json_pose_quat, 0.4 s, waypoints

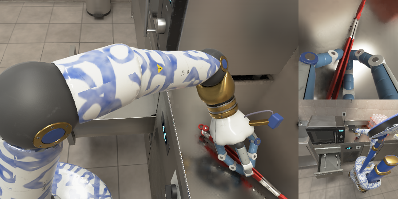R 529 42 461, 39 -55 -74, -86 -50 -9, 5, tips 0 -18 144, 7 3 146, -5 4 145. Camera 249 -152 965, 13 62 -77, 99 -12 8
{"arm": {"position": [0.529, 0.042, 0.461], "rotation": [0.144, 0.799, -0.480, 0.333], "gripper": 0.005, "thumb": [0.000, -0.018, 0.144], "index": [0.007, 0.003, 0.146], "middle": [-0.005, 0.004, 0.145]}}

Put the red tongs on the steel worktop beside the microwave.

{"arm": {"position": [0.529, 0.042, 0.454], "gripper": 0.004, "thumb": [0.000, 0.003, 0.133], "index": [-0.002, -0.014, 0.134], "middle": [0.003, -0.014, 0.136]}}
